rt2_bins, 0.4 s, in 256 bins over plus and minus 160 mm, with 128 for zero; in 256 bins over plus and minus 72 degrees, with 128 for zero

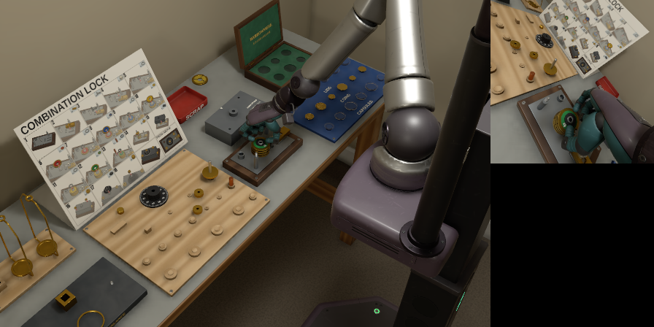R 486 -73 53, -3 0 -100, 91 42 -3, 17, tips 17 24 107, 17 69 108, 6 43 71, -10 40 62, -22 40 55. Base. Camera -231 985 1272, 41 -57 -71, -81 -59 0

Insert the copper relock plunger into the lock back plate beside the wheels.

0 127 148 143 128 127 128 210 128 128 128 128 128 128 128 128 129 128 128 130 129 127 130 128 128 128
